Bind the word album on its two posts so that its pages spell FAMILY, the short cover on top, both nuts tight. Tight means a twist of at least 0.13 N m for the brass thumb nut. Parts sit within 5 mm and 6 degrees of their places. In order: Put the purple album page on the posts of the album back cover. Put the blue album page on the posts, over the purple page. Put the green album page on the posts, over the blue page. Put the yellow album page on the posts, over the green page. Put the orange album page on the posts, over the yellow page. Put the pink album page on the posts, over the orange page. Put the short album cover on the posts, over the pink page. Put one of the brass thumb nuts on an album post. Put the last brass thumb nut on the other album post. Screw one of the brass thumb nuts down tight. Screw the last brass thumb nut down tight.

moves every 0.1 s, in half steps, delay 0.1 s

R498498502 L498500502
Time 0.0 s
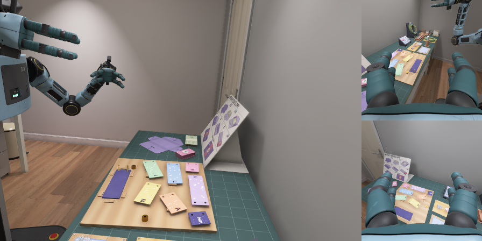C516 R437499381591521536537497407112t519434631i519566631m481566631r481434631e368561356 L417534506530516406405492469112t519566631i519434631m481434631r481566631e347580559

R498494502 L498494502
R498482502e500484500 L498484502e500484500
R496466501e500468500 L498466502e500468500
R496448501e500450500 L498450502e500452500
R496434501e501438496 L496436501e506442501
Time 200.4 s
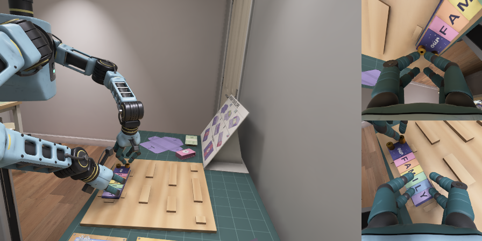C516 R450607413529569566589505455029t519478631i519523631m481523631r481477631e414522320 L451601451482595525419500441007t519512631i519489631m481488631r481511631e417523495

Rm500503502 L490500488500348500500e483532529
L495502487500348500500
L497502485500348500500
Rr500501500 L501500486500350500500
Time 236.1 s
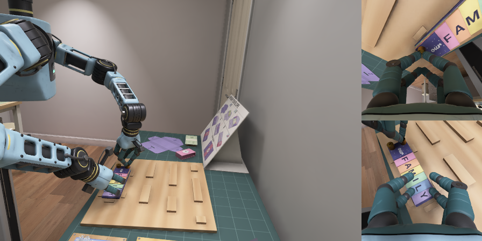C516 R450607413530569566589505455029t519478631i519523631m481523631r481477631e414523320 L450603451480596522428501430000t520508630i519492632m481495631r481505631e417523495

hold
hold
L501510504500546502500
L505510507500586502500
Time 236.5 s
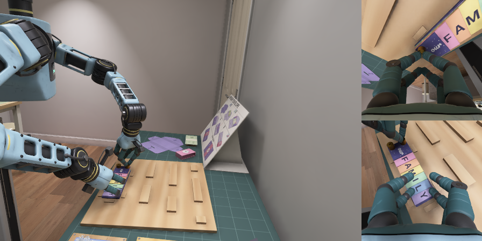C516 R450607413530569566589505455029t519478631i519523631m481523631r481477631e414523320 L450603451480595523428501431000t520508630i519492632m481495631r481505631e417524494

L507510506500608502500
L507510506501602504500
L505510503501572504500
Rm500493499
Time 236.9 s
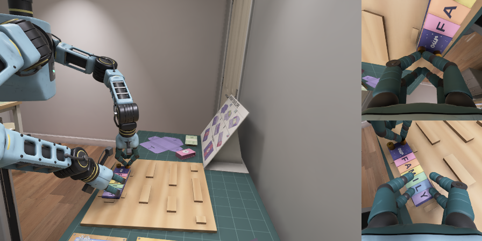C516 R450607413530569566589505455029t519478631i519523631m481523631r481477631e414523320 L452603452494595530403502476000t520508630i519492632m481495631r481505631e418521495

hold
Rr500505499
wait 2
L498508500t499482491i500529481m500527482r500473482
L498506500t499497497i500511492m500508493r500492493
L498504500t499514501i500489499m500485500r500515500
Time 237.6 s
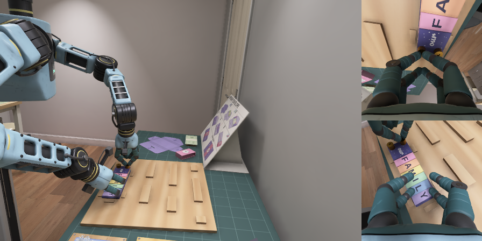C516 R450607413530569566589505455029t519478631i519523631m481523631r481477631e414523320 L453603452497595530401501486000t520508630i519492632m481495631r481505631e418520495

L498502500t499520501i500480499m500477500r500523500
Rr500506499 L498494500t499523502i500477500
L498490502t499512501i500480501
Re487512503 Lt499508500i500493500r500506500
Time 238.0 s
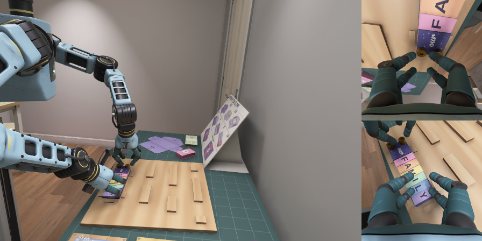C516 R451607413529569566589505455029t519478631i519523631m481522631r481477631e414523320 L453604452497595530401500487029t519523630i519477630m481478631r481523631e418520495

Re474518505 L496494501t499507501i500500501
Rm500494500e462522504 L498498502500500500500t499503500
Re458524507 Lt500499500
Re455524509 Li500501500
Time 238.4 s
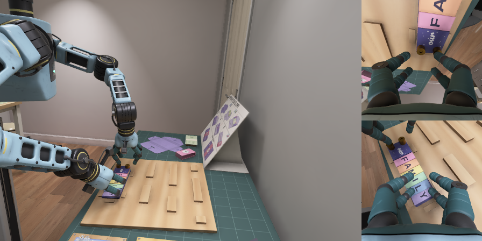C516 R451607413529569566589505455029t519478631i519523631m481522631r481477631e411524320 L452602452496595530401500488044t518531631i519471631m481472631r481528631e418519496

Re452526512 Lt500498500
Rm500495499r500507499e450528514
Rm500496499e445530517 Lt500499500
Re438534523
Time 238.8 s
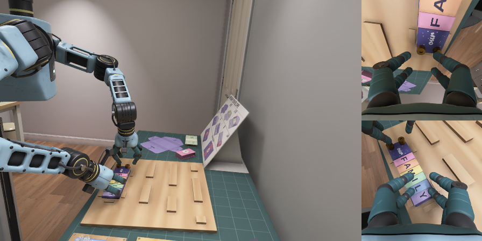C516 R451607413530569566589505455029t519478631i519523631m481521631r481477631e404527321 L452602452496595530401500487041t518529631i519472631m481472631r481528631e418519496

Re428538531
Rm500497500e415542541
Rr500507500e406548555
Re398552572
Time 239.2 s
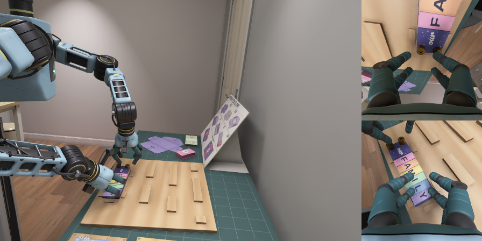C516 R451607413530569566589505455029t519478631i519523631m481521631r481477631e393532325 L452602452496595530401500487041t518529631i519472631m481472631r481528631e418519496

Re396556590
R498512500r500507499e397558606
Rm500498499e403556624
Re414554639
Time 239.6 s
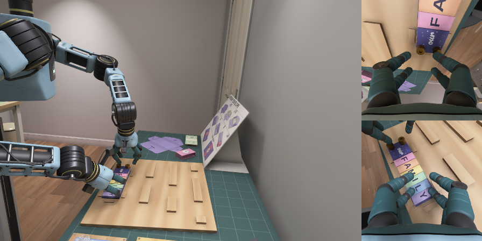C516 R451607413529569566589505455029t519478631i519523631m481521631r481478632e376540337 L452602452496595530401500488041t518529631i519472631m481472631r481528631e418519495

Re428548650
R498510500e446540644 L500498500
R498506500m500499500r500506499e467526603 L500494500
R498500500 L500486500
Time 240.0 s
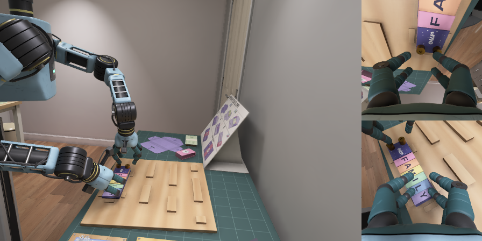C516 R451607413529569566589506455029t519478631i519523631m481521631r481478631e364548359 L452602452496595530401500487041t518529631i519472631m481472631r481528631e418519495

R500492498 L500476500
R506480493m500500501r500505499 L500464500
R513468488m500501500r500502499 L499452504
R518460481m500502500r500496500 L496446507
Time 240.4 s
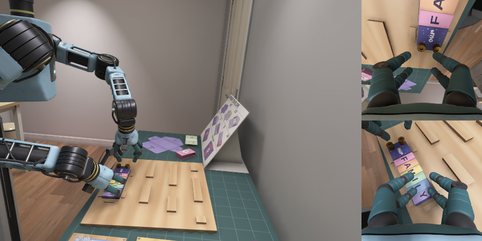C516 R451606413529569566589505455029t519478631i519523631m481521631r481483631e361549366 L453599452496595530401500488041t518529631i519472631m481472631r481528631e419517497

R524458476r500495501 L495442511
R527460471r500495501 L495446511
R526466473 L498454510
R521474478 L498464508
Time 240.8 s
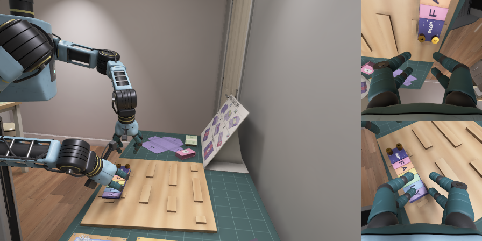C516 R455600409529569566589505455029t519478631i519523631m481522631r481479631e364550363 L452590454497595530401500488041t518529631i519472631m481472631r481528631e419512500

R514482485 L499474506
R508488492 L497484505
hold
hold
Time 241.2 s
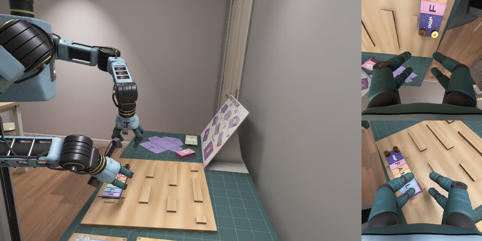C516 R458597406529569566589505455029t519478631i519523631m481522631r481478631e366551361 L453585455496595530401500488041t518529631i519472631m481472631r481528631e419510502

hold
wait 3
R495500503 L496500501
hold
hold
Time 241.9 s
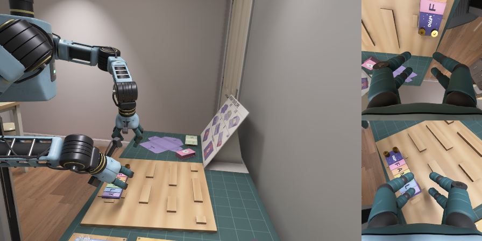C516 R458596406529569566589505455029t519478631i519523631m481522631r481478631e366551360 L452585455496595530401500488041t518529631i519472631m481472631r481528631e419510502

hold
hold
hold
hold
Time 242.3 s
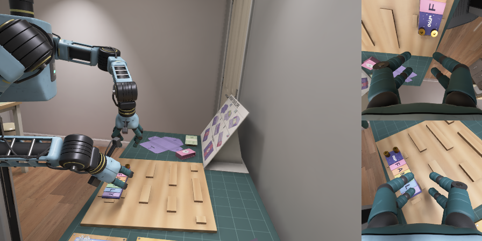C516 R458596406529569566589505455029t519478631i519523631m481522631r481478631e366551361 L452585455496595530401500487041t518529631i519472631m481472631r481528631e419510502

hold
hold
hold
hold
